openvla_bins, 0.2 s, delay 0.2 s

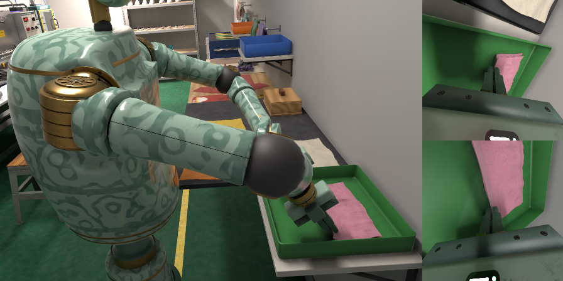R 295 217 819, 63 70 33, 78 -57 -25, 2. L 292 138 987, 63 71 33, 78 -57 -26, 2. Base. Camera 583, -7 -91 -42

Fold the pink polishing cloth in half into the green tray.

128 128 128 128 128 128 0 128 128 128 128 128 128 0 128 128 128
